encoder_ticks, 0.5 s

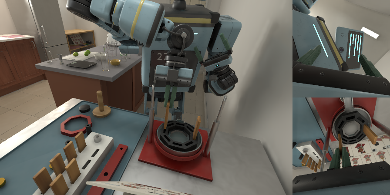R joints 126 24 -112 112 87 -77 -73, 452 -102 1080, 32 -12 -94, 35 94 0, 7. L joints -2 12 -10 140 -32 62 -137, 193 113 1234, -18 -58 79, 57 59 56, 110. Torso joints 501. Base. Camera 850 -213 1337, -86 7 -50, 7 100 3
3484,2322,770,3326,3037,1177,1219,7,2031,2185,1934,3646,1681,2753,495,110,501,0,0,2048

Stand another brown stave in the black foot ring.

3466,2319,757,3327,3014,1191,1229,0,2029,2185,1934,3644,1681,2754,494,110,502,0,0,2048
